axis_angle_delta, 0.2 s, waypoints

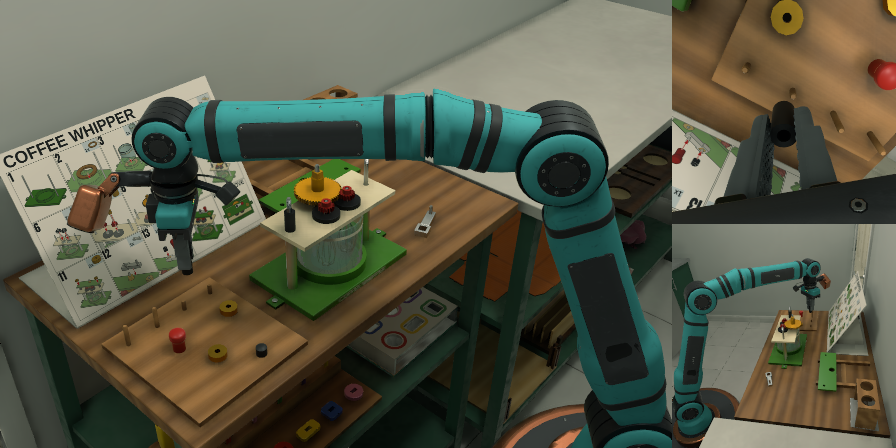R 561 590 114, 0 0 -100, -83 56 0, 17. Base. Camera -349 950 847, 66 -48 -58, -58 -81 0

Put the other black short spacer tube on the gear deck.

position: -0.5 -9.1 6.3; rotation: -0.42 -0.76 0.49 0.2; gripper: 0.9
base: 0.1 0.0 0.0
